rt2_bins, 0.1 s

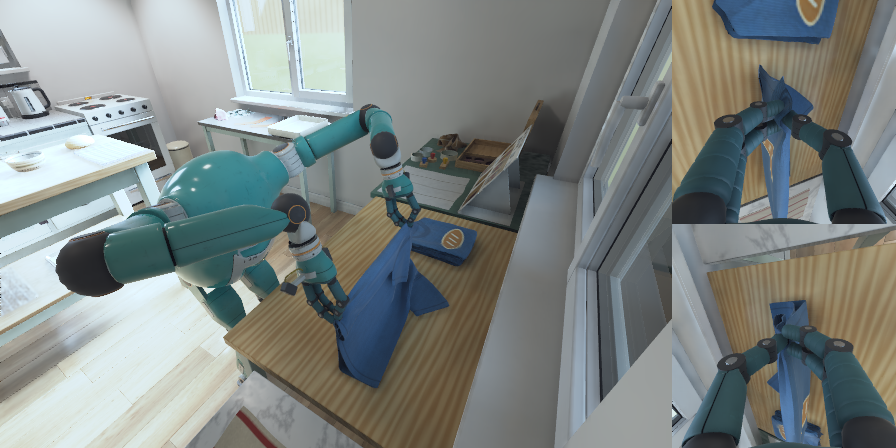R 558 -170 175, 38 -1 -92, -92 2 -38, 0, tips 0 -5 145, 12 6 145, -12 9 146. L 555 215 177, 37 0 -93, 93 -1 37, 0, tips 0 5 145, 12 -7 146, -12 -8 146. Base. Camera 815 -514 687, -48 68 -56, 83 55 -5

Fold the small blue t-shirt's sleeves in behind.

0 122 128 122 128 130 128 255 128 128 128 128 128 128 128 128 128 121 128 122 128 130 128 255 128 128 128 128 128 128 128 128 128 128 128 128
